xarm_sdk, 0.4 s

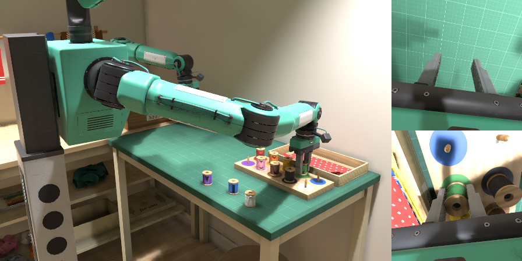R 671 -403 848, -1 0 -100, -99 -12 1, 31. L 536 156 960, 2 -15 -99, -99 -12 0, 50. Base. Camera -277 -1254 1395, 49 81 -31, 85 -52 -2
right.set_servo_cartesian([670.7, -402.8, 847.9, 179.6, 0.2, -83.1])
right.set_gripper_position(243)
left.set_servo_cartesian([536.4, 156.1, 960.3, -180.0, -8.4, -83.2])
left.set_gripper_position(384)
base.move(0.0, 0.0, 0.0)

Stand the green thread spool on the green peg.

right.set_servo_cartesian([670.8, -402.6, 839.5, 179.6, 0.2, -83.1])
right.set_gripper_position(166)
base.move(-0.1, -0.1, 0.0)
